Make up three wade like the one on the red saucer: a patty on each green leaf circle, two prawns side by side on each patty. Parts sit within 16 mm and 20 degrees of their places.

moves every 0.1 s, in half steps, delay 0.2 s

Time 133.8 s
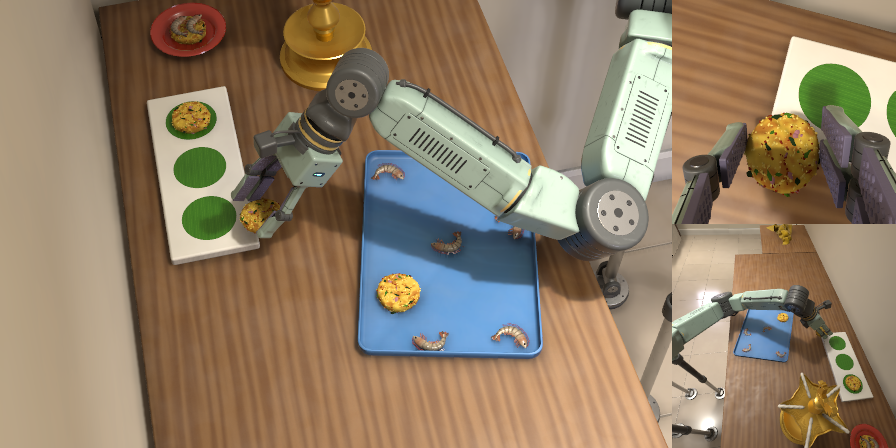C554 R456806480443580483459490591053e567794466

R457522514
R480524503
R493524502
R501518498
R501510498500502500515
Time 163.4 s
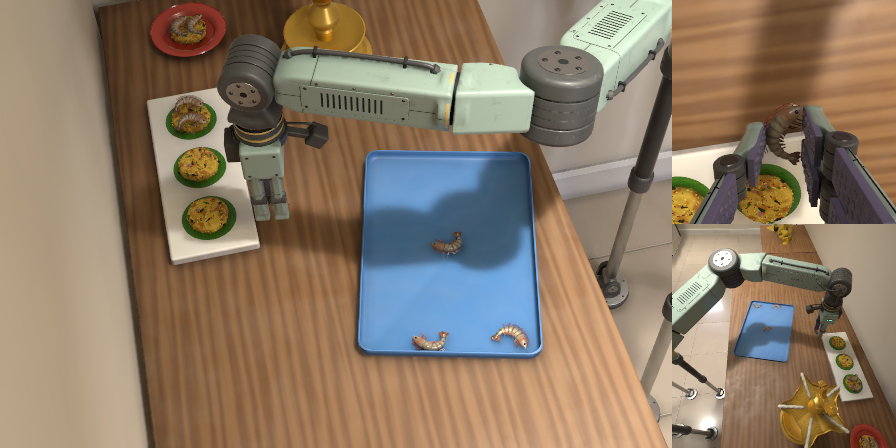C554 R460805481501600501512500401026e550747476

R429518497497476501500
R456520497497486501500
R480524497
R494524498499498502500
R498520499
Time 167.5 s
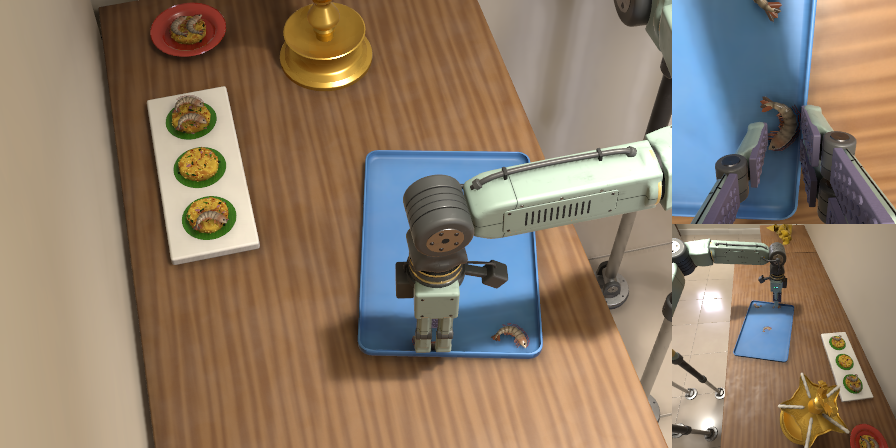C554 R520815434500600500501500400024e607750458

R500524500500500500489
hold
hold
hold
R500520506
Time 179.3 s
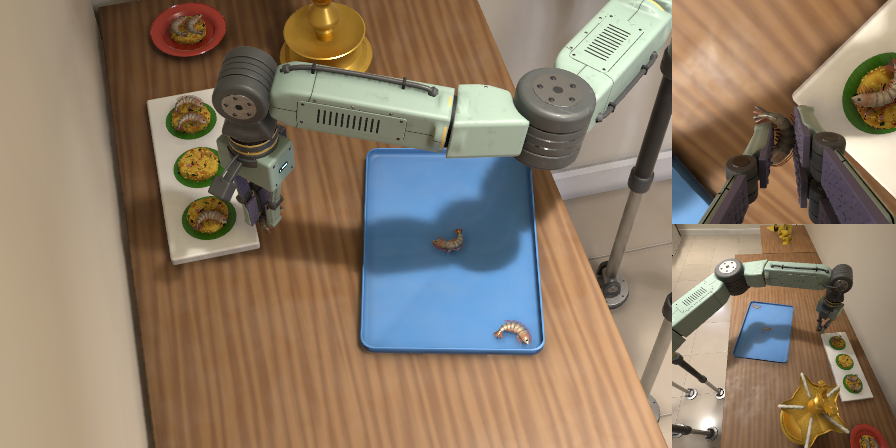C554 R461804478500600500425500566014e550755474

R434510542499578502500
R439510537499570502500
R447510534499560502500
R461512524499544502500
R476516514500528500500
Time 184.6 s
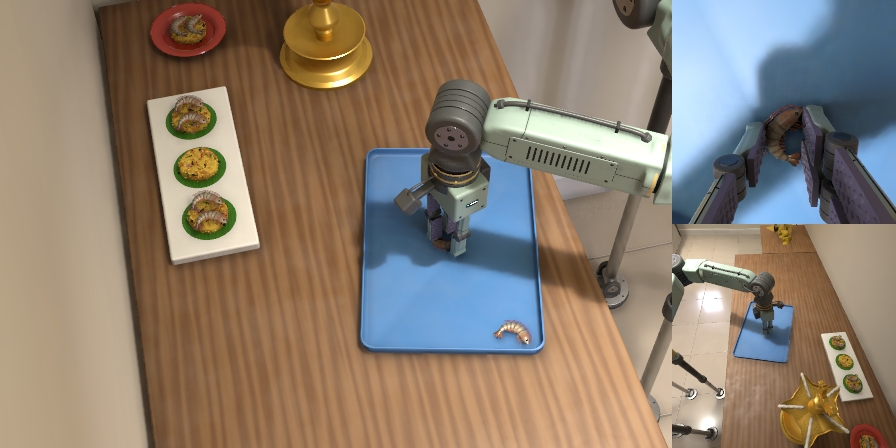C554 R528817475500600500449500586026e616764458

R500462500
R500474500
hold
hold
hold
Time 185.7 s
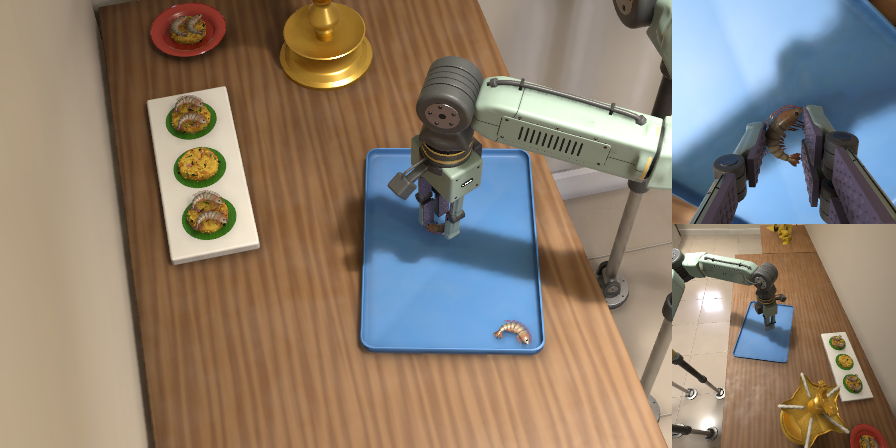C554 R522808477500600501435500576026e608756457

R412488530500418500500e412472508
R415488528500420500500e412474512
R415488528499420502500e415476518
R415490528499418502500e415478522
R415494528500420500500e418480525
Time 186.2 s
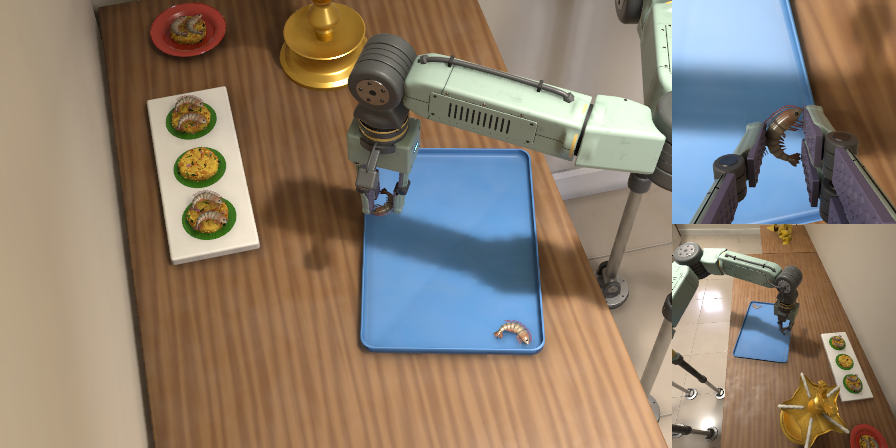C554 R501805483500600501401500516026e585749460

R413494528499418502500e414482530
R415498528499418502500e420488532
R415500528499418502500e418490538
R416502526499420502500e421492541
R413502528499418502500e417498546
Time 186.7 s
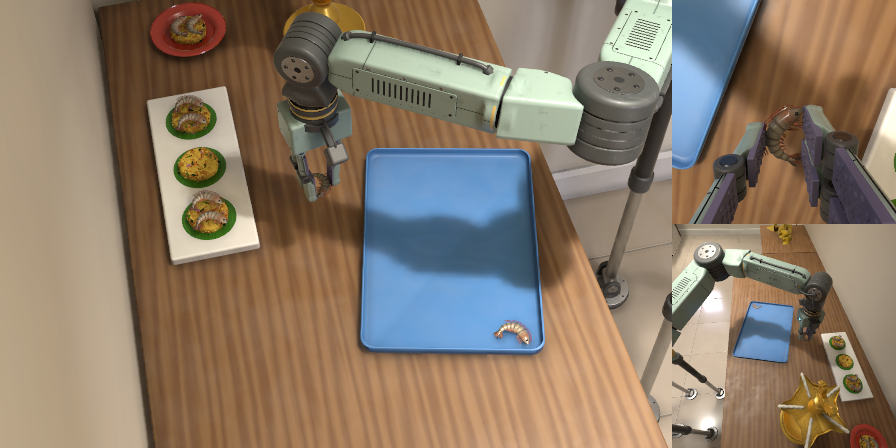C554 R479803491500600500415500447026e564745468

R413506528499416502500e420502549
R412508530499418502500e420504556
R415508528499420502500e420508560
R415508528500420500500e422514567
R423512525499424502500e432514564
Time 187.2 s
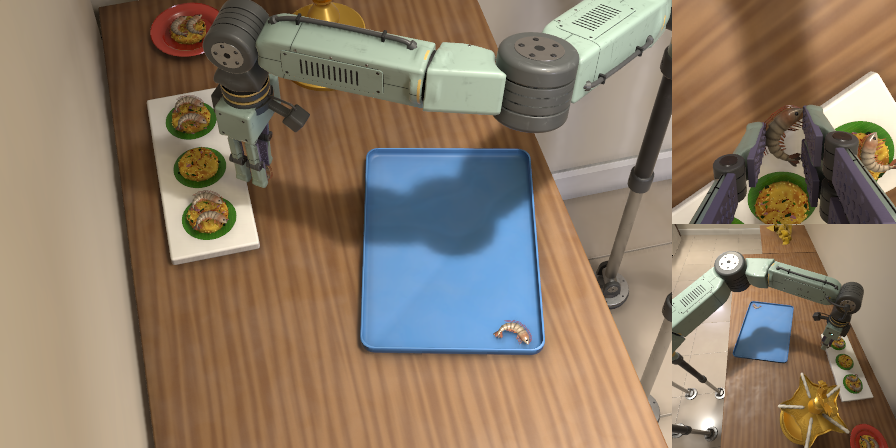C554 R456805498500600500471500404026e543745482

R435514521499436502500
R455514513499456502500
R471518509497472501500
R486522503497486501500
R496524500
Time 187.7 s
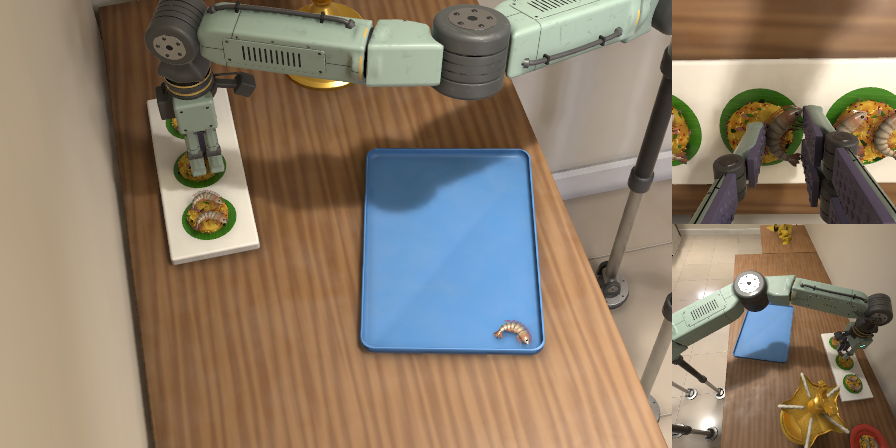C554 R440807504500600500526500403026e529750496

R500518500
R501510498500502500507
hold
hold
hold
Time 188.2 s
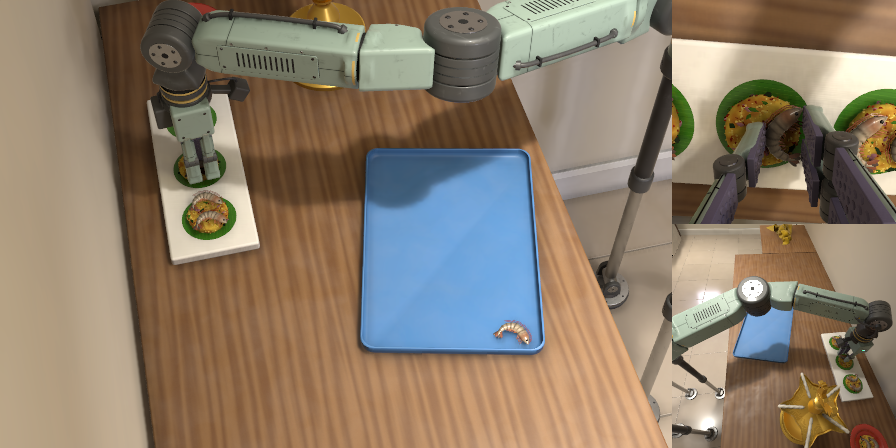C554 R439812504500600499529499404030e529752496

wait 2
R500490500
R502480501500498500500
R511474493502492501500
R527480484500482500492
R553484466500466500500e551470448
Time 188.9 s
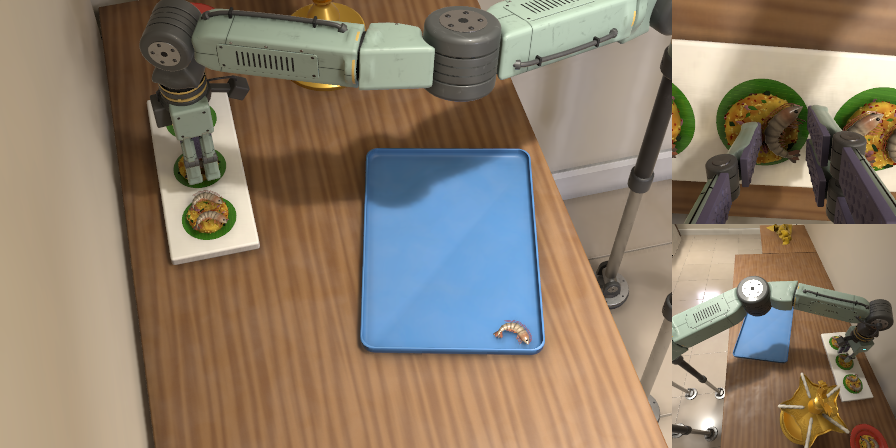C554 R439809504500600500530500405033e530750495

R577486454500452500500e574462431
R599488439500438500500e597460421
R611490434502430501500
R617494430503426499500e613484424
R618494428503424499500e614504429
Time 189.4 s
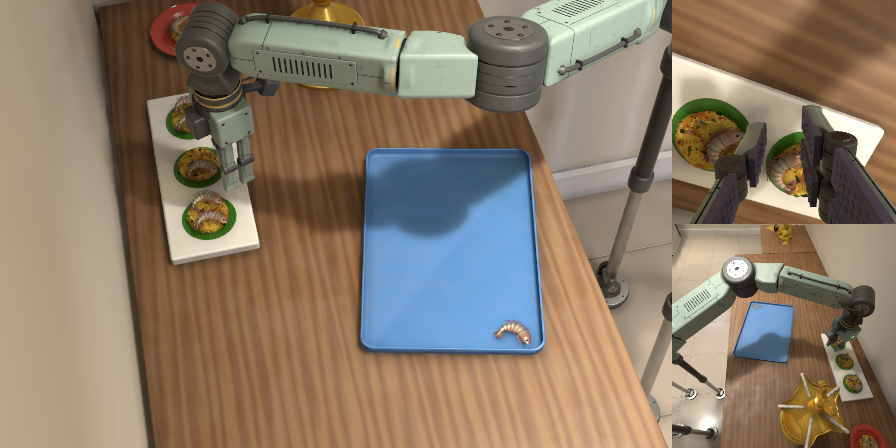C554 R457805493499600499564500423025e550742478

R621496427501424498500e617512437
R618496428501424498500e617498454
R618498428501424498500e619506461
R617502430501424498500e618510469
R618504428501424498500e618502480
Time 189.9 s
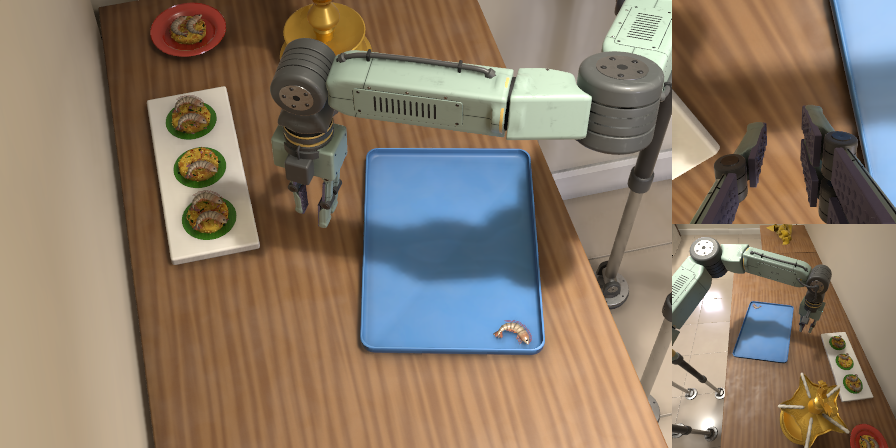C554 R487804475499600499598501480025e580742463

R617506430501426498500e615490493
R617508430501426498500e612488503
R621510427503424499500e612496507
R615510430503426499500e606518507
R613512431501428498500e600522511
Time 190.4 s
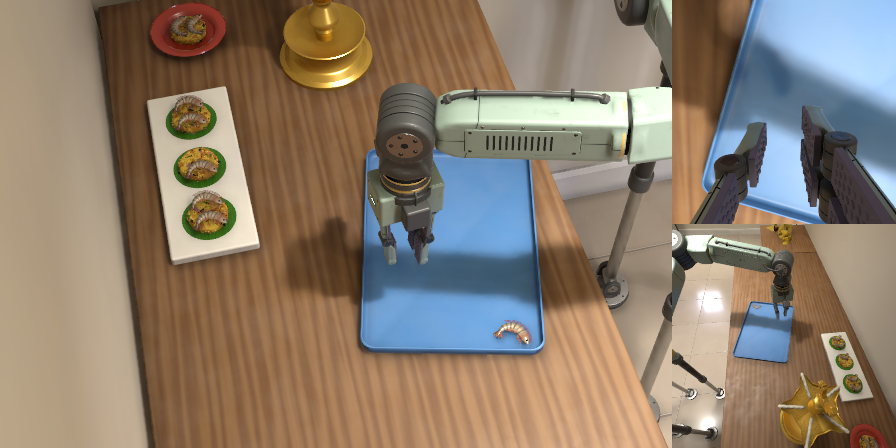C554 R517805457500600500589500545025e611741461

R604514438499434497500
R590514448498444499500
R563516461500460500500
R539516476501476498500
R519512490501488498500
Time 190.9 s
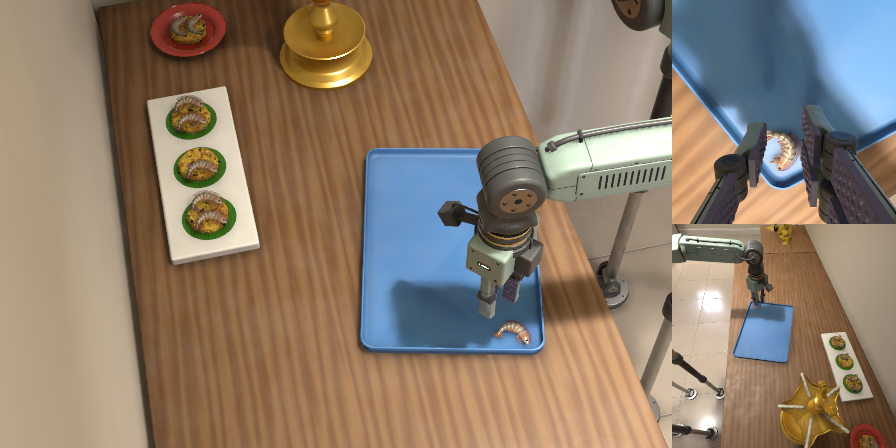C554 R544809441499600500550500587025e632745465

R505504498
R500500500
hold
R500502500
R500516500500498500500
R498532499e499508497
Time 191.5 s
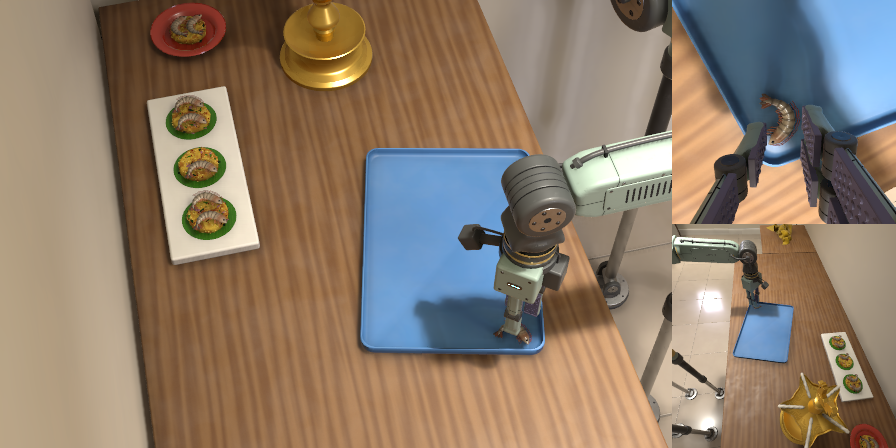C554 R547811439500600500543500590025e633745466

R497536501500498500500
R500530500
R500518500
R500510500500500500487
R500504500
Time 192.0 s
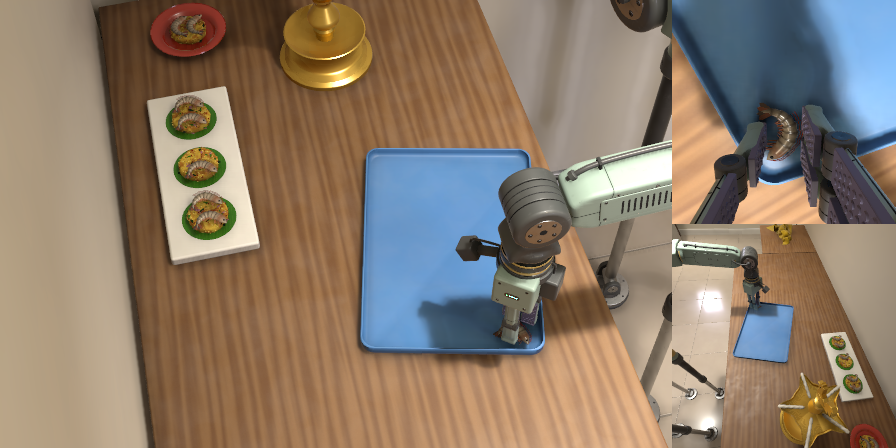C554 R547817439500600500542500591025e633748465

hold
hold
R500498500
R500490500
R500478500
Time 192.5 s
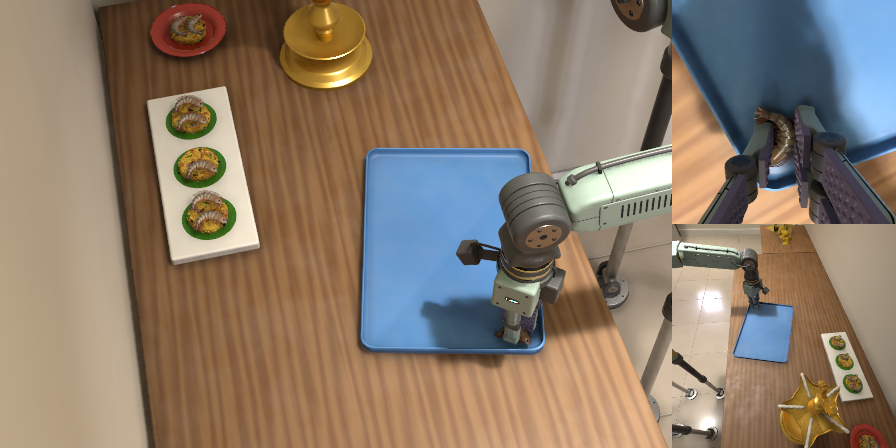C554 R547818439500600500542500591015e633748465

R500466500
R500462500
R500474500
hold
hold
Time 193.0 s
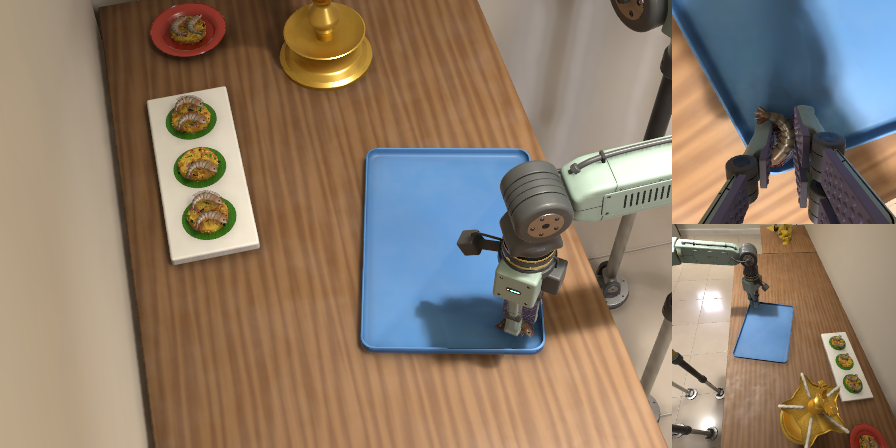C554 R547811439500600500542500591014e633745466

hold
R494496504500508500500
R486492510500520500500
R472490517500540500500e479494494
R461490524500556500500
R450490533500572500500
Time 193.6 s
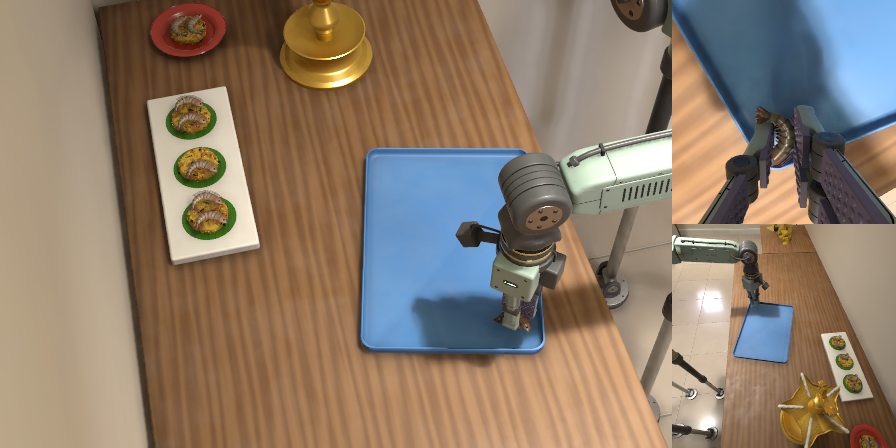C554 R545810440500600500550500587014e631745465

R446492536500578500500
R443492539500584500500e455512483
R443492539500586500500e452506486
R444492537500586500500e447506487
R443492539500586500500e447512487
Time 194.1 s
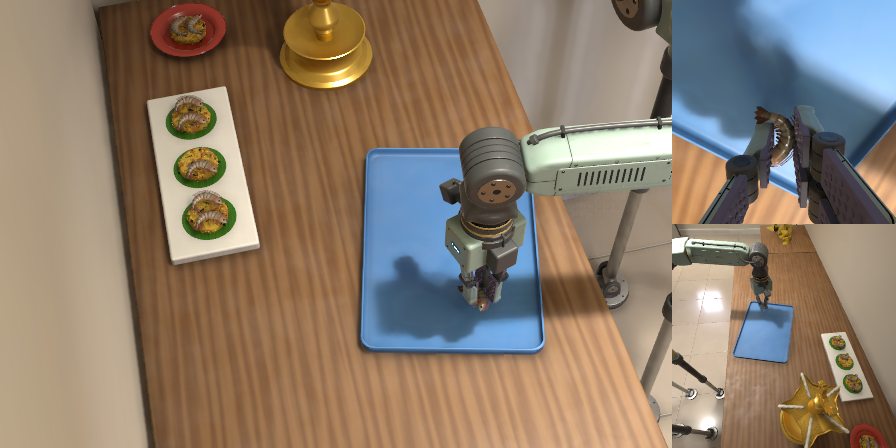C554 R532807449500600500593500537014e620747461

R441492538500584500500e447512489
R444494537500584500500e446512491
R444494537502586501500e445512493
R444494537502584501500e444510494
R441494540499586502500e439510497
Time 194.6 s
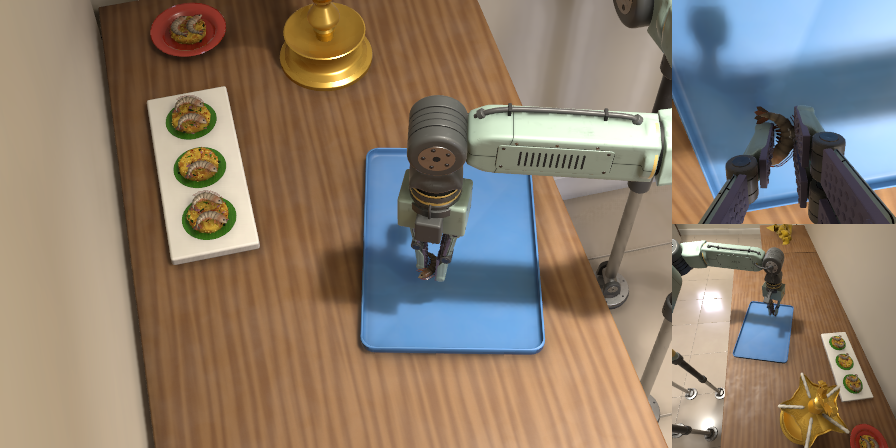C554 R518806458501600500593499463014e606750459

R441494538499586502500e441508499
R443494539500586500500
R444496537500584500500
R443498539500584500500e440510506
R444498537499584502500e442506508
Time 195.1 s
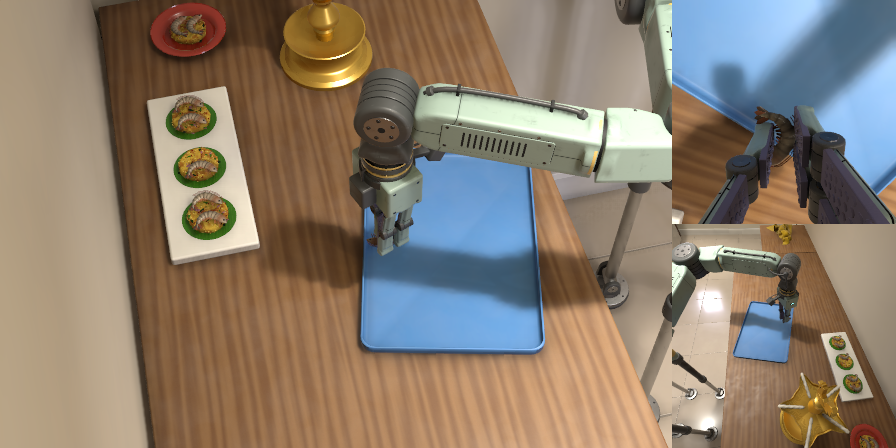C554 R503804468500600500541500409014e590753458

R443496539499586502500e438504511
R444498537500584500500e442506513
R444498537500586500500
R443500539500586500500
R443500539499586502500
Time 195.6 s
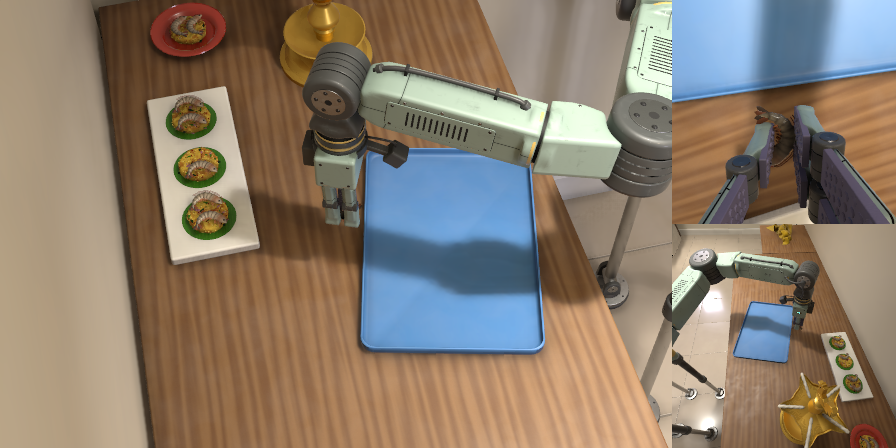C554 R488803478500600500468500405014e575755462

R444502537499584502500e443508522
R444502537500586500500e439502527
R443504539500584500500e440502529
R443504539499586502500e442504530
R444504537499584502500e446506531
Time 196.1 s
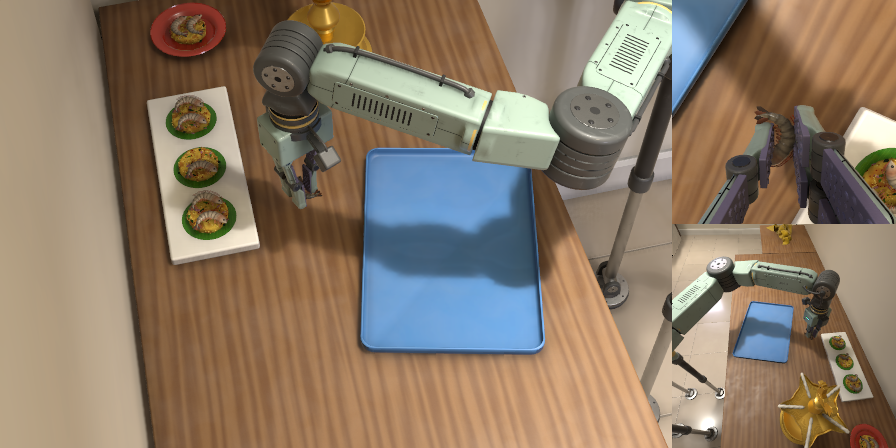C554 R474804488500600500411500454014e559757468

R446502538499584502500e447504534
R446504538500584500500e446506538
R444504537500584500500e444506541
R444506537499584502500e446506542
R443506539499586502500e449500547
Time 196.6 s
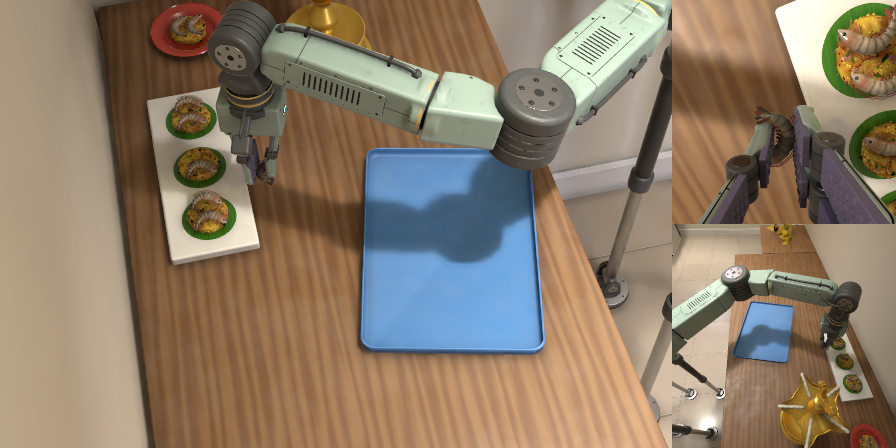C554 R459805498501600500404501527014e544758478

R443506539499586502500e450500550
R444504537499584502500e451500552
R444506537500584500500
R449508534500578500500
R457510531499566502500
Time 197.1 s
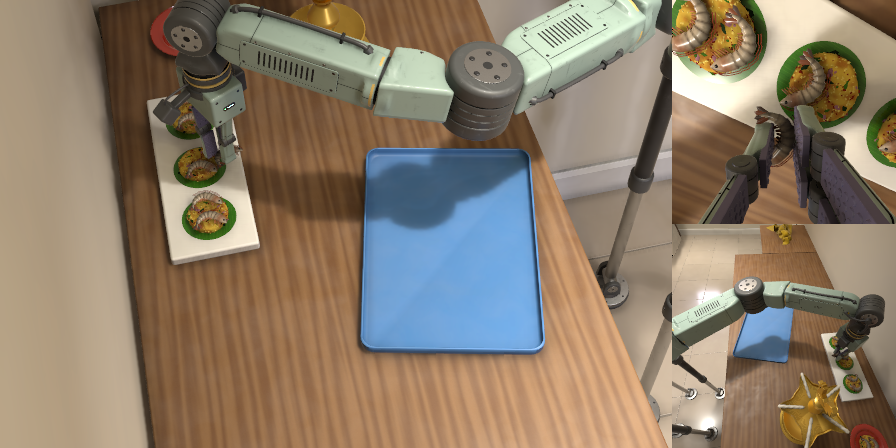C554 R445806507500600500449500586014e531759491

R470510519499546502500
R481510512499530502500
R492516505
R497522501
R500518500500500500500
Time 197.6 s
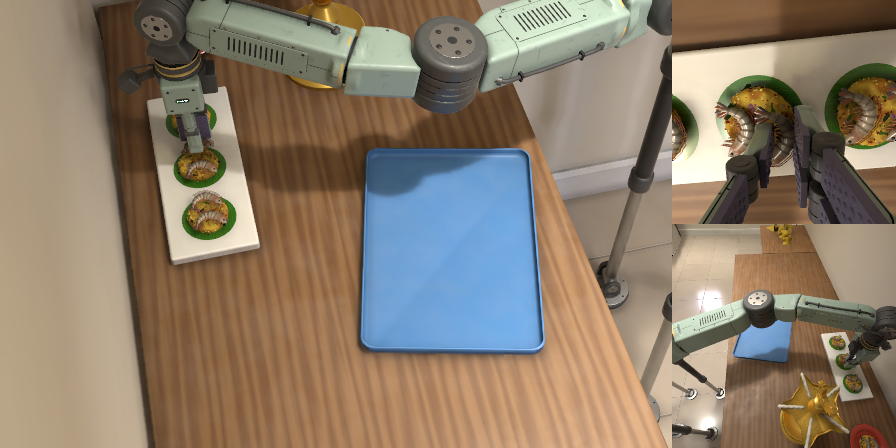C554 R436809513500600500491500600014e524761500

R500510500500502500507
hold
hold
hold
hold
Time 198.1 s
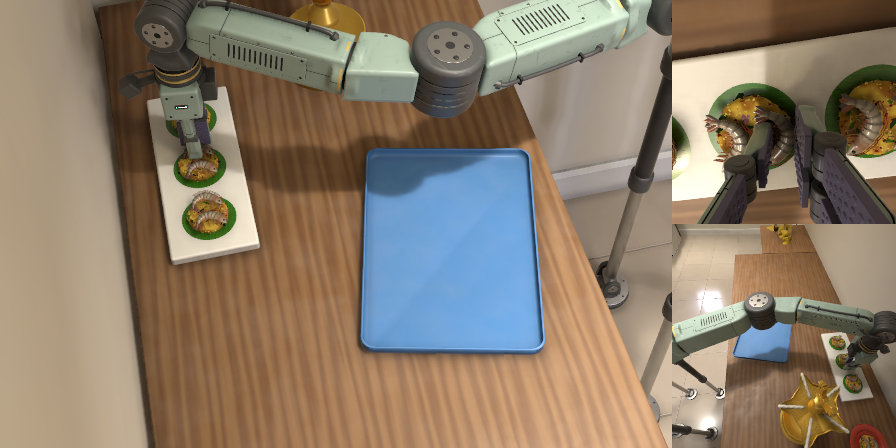C554 R436812513500600500492500600021e524762500

hold
R500488500
R501476498502500501500e504480500
R510464497502500505500e516480478
R522456491504500512540e541482447
R542442485508500524540
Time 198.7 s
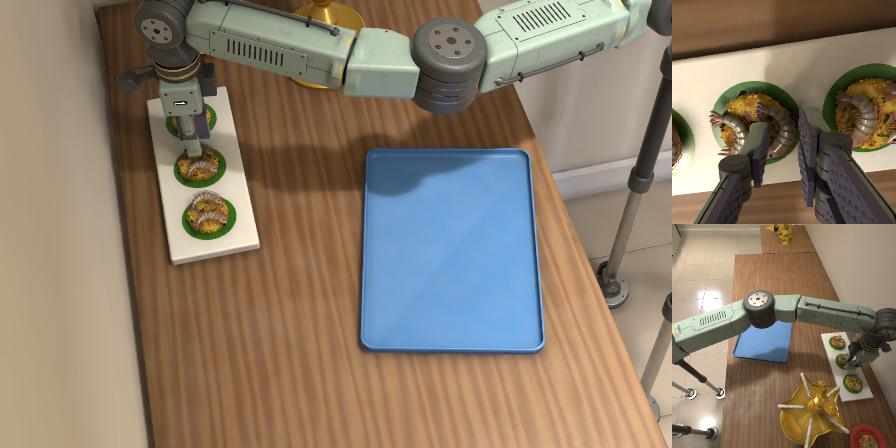C554 R437808513499600501492499600021e526759498

R563428479512500536540
R582416475515500546540
R591414472517500551540
R586424474518500549540e649526408
R577438475516500544540e634534432
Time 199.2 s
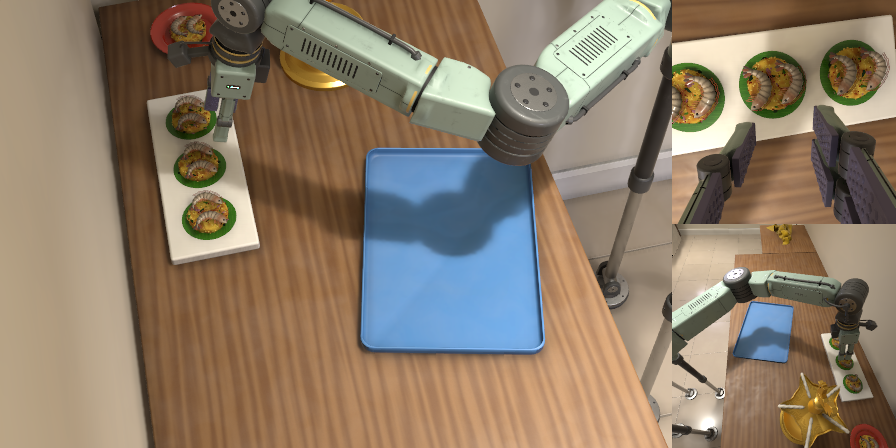C554 R453789508466594510494488599050e554759470

R555466484512500530540
R533488491508500518540
R512500496504502508540
R503500497501502503534
hold
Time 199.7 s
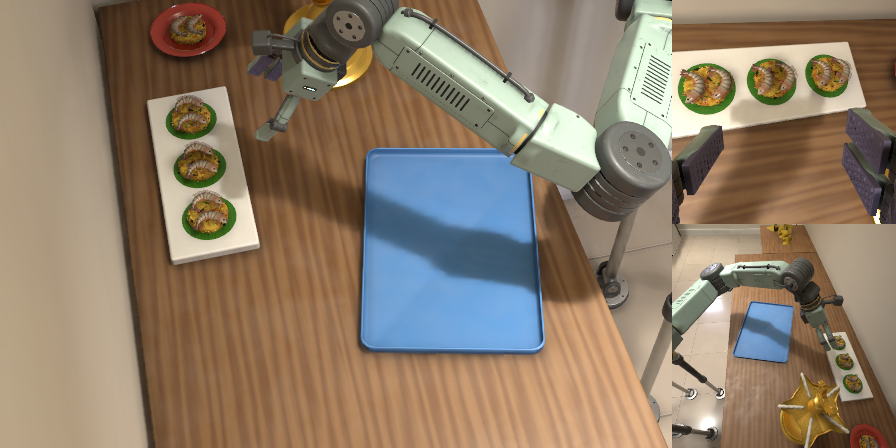C554 R466781504444581517499478598095e576767460

hold
hold
hold
hold
hold
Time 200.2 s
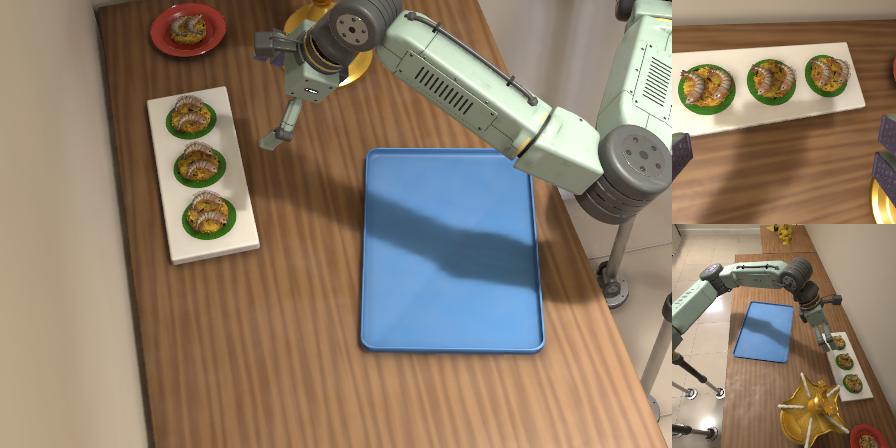C554 R466781504444581518499478598120e576767460

hold
hold
hold
hold
hold
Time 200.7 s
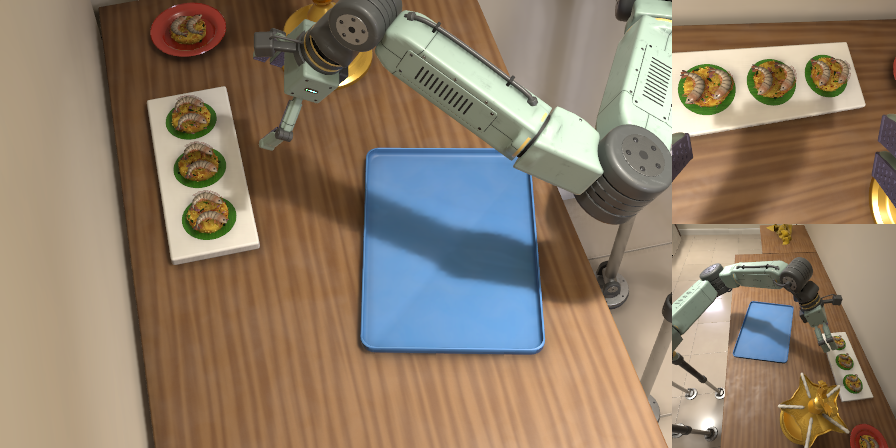C554 R466781504444581518499478598120e576767460

hold
